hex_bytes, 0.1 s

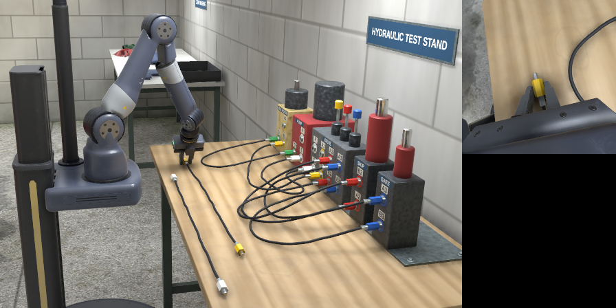R -161 678 2023, -14 87 48, 96 0 28, 24. Base. Camera 694, 1 30 95, 100 -2 0

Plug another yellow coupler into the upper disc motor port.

800800800800800800FF8800800800
